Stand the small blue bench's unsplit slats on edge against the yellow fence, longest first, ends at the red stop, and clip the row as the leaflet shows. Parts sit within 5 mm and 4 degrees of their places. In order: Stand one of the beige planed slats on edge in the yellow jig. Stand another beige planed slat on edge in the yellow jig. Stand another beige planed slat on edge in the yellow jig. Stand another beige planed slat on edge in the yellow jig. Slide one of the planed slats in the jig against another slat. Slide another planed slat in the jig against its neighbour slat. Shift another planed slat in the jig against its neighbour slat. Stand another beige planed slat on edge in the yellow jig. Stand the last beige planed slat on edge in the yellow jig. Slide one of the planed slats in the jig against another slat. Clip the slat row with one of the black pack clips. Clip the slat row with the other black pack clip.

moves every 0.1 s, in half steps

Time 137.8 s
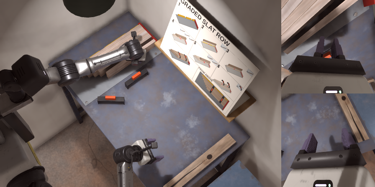C565 R505915381572562532541500409073e469886285 L481930502503596527599500490023e405876456

R492500539500492500500 L456500531500492500500 B500500480
R492500537500492500500 L459500530500492500500 B500500481
R493500533500494500500 L465500527500494500500 B500500483
R494500527500494500500e495510522 L473502523500494500500 B500500485
R496500520e497508516 L478500518 B500500489
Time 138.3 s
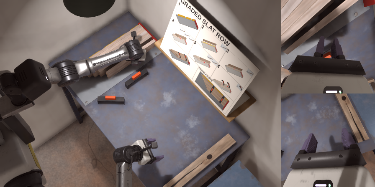C565 R505915381572562532541499409073e464888285 L481930502503596527599500490023e404881458

R497500514500498500500 L483500513500498500500 B500500492
R498500508500498500500 L490500506
L498498502500498500500
hold
hold
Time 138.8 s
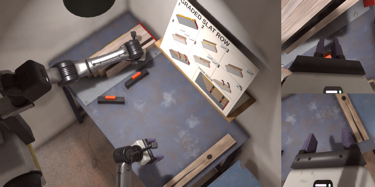C565 R504915381572562532541499409073e464889285 L480930503503596527600500490023e404882458

hold
hold
L502516498
L503534497500502500500
L500548498
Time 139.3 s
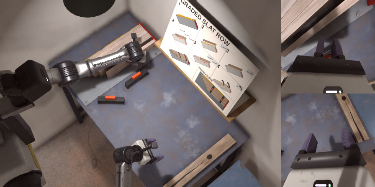C565 R505915381572562532541499409073e464889285 L481933502503596527599500490023e404882457

L498556502
L497554505
L494546509
L488528516
L483512521
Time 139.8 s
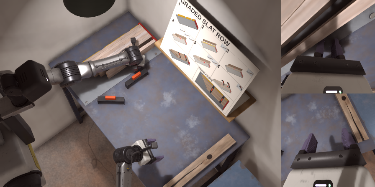C565 R505915381572562532541499409073e464889285 L479946504503596527599500489023e407880457

L481502522
L484500519
L492500510
L497496503
L503484495
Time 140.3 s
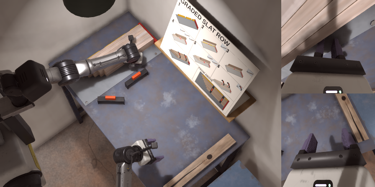C565 R505915381572562532541499409073e464889285 L476945508503596527599500489023e404881459

L511468488
L514448485
L512434484502502500500
L505444485507508497500
L502468482511516494500
